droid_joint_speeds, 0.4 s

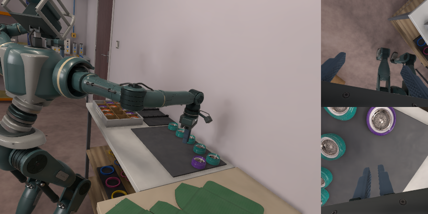R joints 89 102 -90 75 -90 90 -117, 264 -689 88, -1 0 -100, -100 -1 1, 15. L joints 140 64 -109 111 119 -107 47, 358 302 301, 0 0 -100, 0 -100 0, 110. Torso joints 315. Base. Camera -597 -900 499, 88 37 -30, 43 -89 15

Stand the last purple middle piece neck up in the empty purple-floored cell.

[-0.04, -0.16, -0.04, -0.78, 0.05, -0.05, -0.63, 0.86, 0.00, 0.00, 0.00, -0.01, 0.00, 0.00, 0.00, 0.00, -0.002, 0.000, 0.000, 0.000]
